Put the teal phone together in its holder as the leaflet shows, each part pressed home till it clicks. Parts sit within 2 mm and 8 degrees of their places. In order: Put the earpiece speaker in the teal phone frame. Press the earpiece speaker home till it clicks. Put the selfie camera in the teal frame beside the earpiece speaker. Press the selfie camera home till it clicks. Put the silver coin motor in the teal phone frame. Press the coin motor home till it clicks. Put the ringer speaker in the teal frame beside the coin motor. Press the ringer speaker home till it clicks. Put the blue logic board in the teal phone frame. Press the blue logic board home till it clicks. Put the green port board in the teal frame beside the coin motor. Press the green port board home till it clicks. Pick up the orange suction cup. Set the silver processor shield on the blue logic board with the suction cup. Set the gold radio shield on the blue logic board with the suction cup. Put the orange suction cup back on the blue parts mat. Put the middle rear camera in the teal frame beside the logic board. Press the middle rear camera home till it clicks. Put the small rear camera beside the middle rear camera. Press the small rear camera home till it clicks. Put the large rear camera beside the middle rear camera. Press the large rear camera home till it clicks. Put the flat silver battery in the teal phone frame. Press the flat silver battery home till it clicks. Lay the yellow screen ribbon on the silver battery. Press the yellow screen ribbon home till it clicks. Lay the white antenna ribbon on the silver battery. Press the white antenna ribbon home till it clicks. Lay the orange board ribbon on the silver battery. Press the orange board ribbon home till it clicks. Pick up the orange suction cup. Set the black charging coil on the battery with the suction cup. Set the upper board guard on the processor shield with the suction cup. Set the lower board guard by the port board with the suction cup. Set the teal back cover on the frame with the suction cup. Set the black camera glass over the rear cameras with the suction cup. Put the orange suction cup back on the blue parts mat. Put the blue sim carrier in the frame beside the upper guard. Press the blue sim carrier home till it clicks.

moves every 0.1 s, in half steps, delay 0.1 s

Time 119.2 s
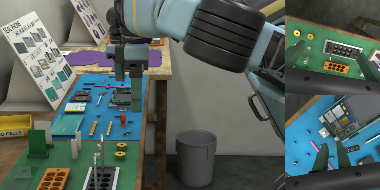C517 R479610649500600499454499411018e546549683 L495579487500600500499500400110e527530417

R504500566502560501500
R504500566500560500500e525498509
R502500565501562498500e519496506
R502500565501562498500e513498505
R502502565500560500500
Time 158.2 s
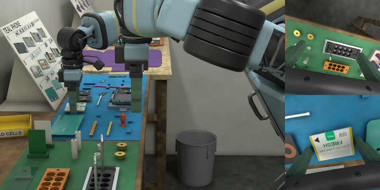C517 R445620599500600500505500400090e506552644 L495579487500600500499500400110e527529417

hold
R500500500500500500487
hold
hold
hold
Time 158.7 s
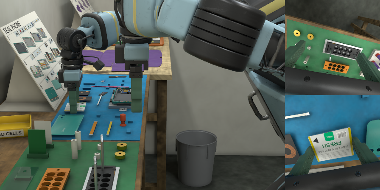C517 R445620599500600500505500400080e506552644 L495579487500600500499500400110e527529417

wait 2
R500492500
R505482503
R526472515
R551470527500502500500
R572478539500504500500
R587490545500506500500e554484575
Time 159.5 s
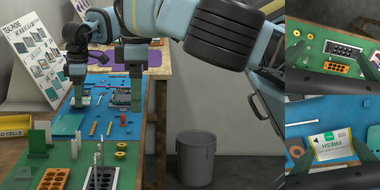C517 R451615602500600500504500400080e509550650 L495579487500600500499500400110e527529417

R594500549499506497500e561488574
R594502549499506497500
R592502548
R584500543501504498500
R561500530
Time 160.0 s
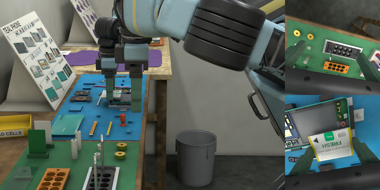C517 R475614615500600499499499400080e527548670 L495579487500600500499500400110e527529417

R534500517499502497500
R515500506
hold
hold
hold
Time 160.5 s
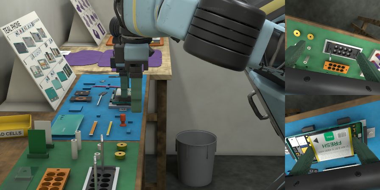C517 R484614619501600499497499400080e534548676 L495579487500600500499500400110e527529417

R497506501
R496510500502502501500
R496510500
R498506499
hold
R500502500
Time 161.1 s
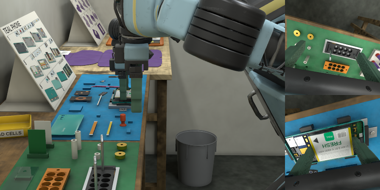C517 R484616619501600500497500400080e533549676 L495579487500600500499500400110e527529417

hold
R500500500500500500504
hold
hold
hold
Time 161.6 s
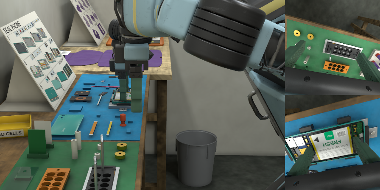C517 R484616619501600500497500400084e533549676 L495579487500600500499500400110e527529417

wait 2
R500498500
R500496500
R501496498
R503498499497500501500
R503500499
hold
